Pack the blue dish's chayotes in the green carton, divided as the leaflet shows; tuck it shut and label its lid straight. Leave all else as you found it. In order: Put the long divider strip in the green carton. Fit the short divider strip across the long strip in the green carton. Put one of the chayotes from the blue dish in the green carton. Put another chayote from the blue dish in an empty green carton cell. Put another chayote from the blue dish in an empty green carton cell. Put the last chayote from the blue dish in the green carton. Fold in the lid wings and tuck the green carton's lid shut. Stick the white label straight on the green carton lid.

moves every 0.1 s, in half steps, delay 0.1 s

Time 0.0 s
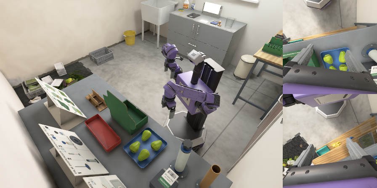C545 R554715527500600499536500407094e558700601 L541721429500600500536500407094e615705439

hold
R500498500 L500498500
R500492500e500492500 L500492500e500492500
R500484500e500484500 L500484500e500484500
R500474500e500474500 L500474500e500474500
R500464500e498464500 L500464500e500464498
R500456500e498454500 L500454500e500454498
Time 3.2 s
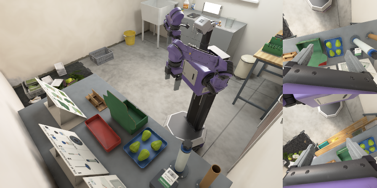C545 R555651527500600499535499406094e558638601 L541657430500600500536500407094e614642441

R500436500e500438500 L500436500e500438502
R500436500e500438500 L500436500e500438502
R500436500e500438500 L500436500e500438502
R500438500e502438500 L500438500e500438500
R500442500e504436501 L500442500e501440496
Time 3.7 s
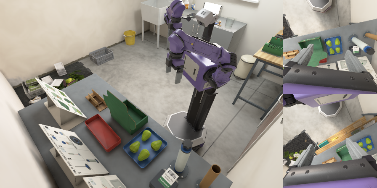C545 R555639527500600499535499406094e558626601 L541645429500600500536500407094e614630441

R500448500e501440504 L500448500e505444491
R500458500e499450504 L500458500e505452491
R500468500e496464503 L500468500e503464494
R500478500e498478500 L500480500e502476498
hold
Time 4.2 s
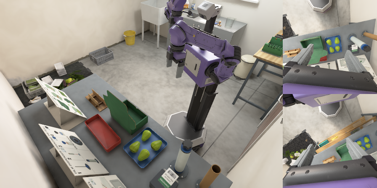C545 R555630527500600500536500407094e558615601 L541636429500600500536500407094e615619439

hold
hold
hold
L517534494499510504500
L533574490499522510500
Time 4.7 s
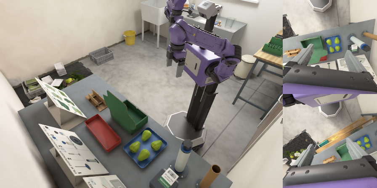C545 R555629527500600500536500407094e558613601 L541635429500600500536500407094e615618439

L552618485498534516500e604584375
L564642481497542523500e605636351
L570654481497546527500e602670355
L568654481497546527500e595688380
L562640484497542523500e584678416
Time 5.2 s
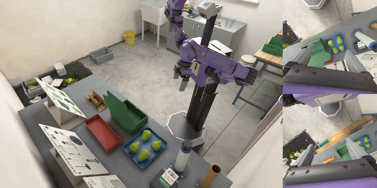C545 R555629526500600500536500407094e558613601 L551659426488599500512502401094e632635418

L553618489496534519500
L536576495498522512500
L520540497499512506500
hold
hold
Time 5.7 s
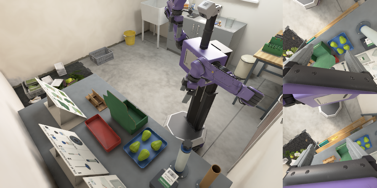C545 R555629527500600499536500407094e558613601 L559678424477597501493500400094e645662406

hold
hold
hold
R498500500
R492502499499500504500
R481504496497502508500
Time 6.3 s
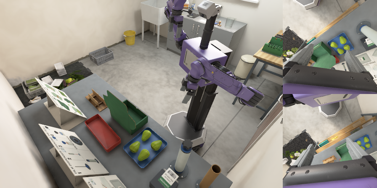C545 R555629527500600500536500407094e558613601 L560678424477597502493500400094e645662406

R471504494494504513500
R460504489492504517500
R450506487489504524500
R439506482488506528500
R429502479482508535500
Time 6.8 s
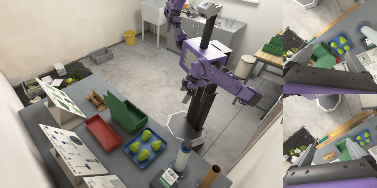C545 R549630525491600496534499406094e556614602 L559678424477597502493500400094e645662406

R422498474479508537500e492506513
R415492469475506542500e492508517
R410486462470506544500e490508517
R407478456466504549500e486512518
R407468450460504552500e483514520
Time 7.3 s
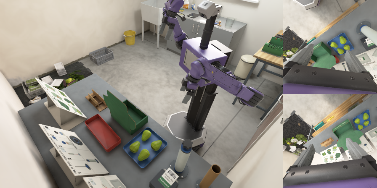C545 R534629520467593484530494405094e554616604 L559678424477597502493500400094e645662406

R410456445455500552500e481516523
R417444440448496551500e479518525
R429434435444492552500e479520527
R442424431440486550500e479522527
R460414429436480551500e480524529
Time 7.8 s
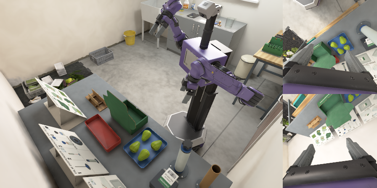C545 R516621509438568460534477409094e551618608 L559678424477597502493500400094e645662406

R482406428434470549500e478526531
R509402430433462545500e478528531
R536402435435454543500e478528533
R565404443437444539500e480530533
R589410454438438536500e480530535
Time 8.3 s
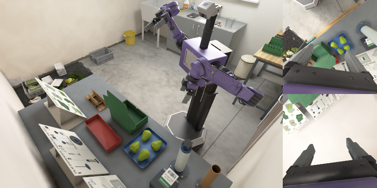C545 R513604496434523428560457432094e547623613 L559678424477597502493500400094e645662406

R603414470442432534500e483532537
R606420494448428531500e485534540
R599430519453426528500e488536544
R590446540463428523500e488540548
R580470556475428522500e490542550 L500500502
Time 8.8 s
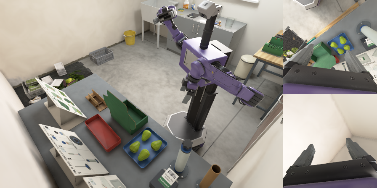C545 R530587490471479407589458482094e544629620 L560678424477597502493500400094e645662406

R571502565490430519500e492544549
R564538568507432519500e495546551
R552574570525438519500e498546549 L500500500
R540608571543446518500e500546546
R520636572557456517500e504544546
